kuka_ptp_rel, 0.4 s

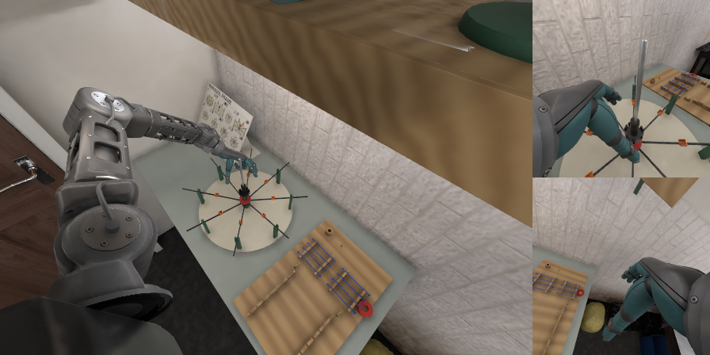R joints 111 36 -80 135 -99 99 -83, 362 -49 1300, 0 0 -100, 100 0 0, 96, tips 15 -12 123, 21 106 124, 4 106 125, -13 107 122. L joints 61 100 -109 77 -5 48 107, 315 613 961, -3 -50 -86, -100 7 -1, 96, tips 15 12 123, 24 -106 124, 7 -105 126, -10 -40 66. Torso joints 483. Base. Camera 190 70 1641, 25 58 -78, 92 -40 0

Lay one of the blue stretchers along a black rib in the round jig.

R: PTP_REL {A1 0.00, A2 0.00, A3 -0.01, A4 -0.05, A5 -0.04, A6 -0.02, A7 -0.06}
L: PTP_REL {A1 -0.12, A2 -1.70, A3 2.28, A4 -1.60, A5 -2.99, A6 1.30, A7 2.13}
L: GRIP(73.2)
L: SET_thumb({thumb_x 0.0, thumb_y -17.4, thumb_z 1.3})
L: SET_index({index_x -0.1, index_y 16.9, index_z 1.0})
L: SET_middle({middle_x -0.2, middle_y 12.3, middle_z 0.0})
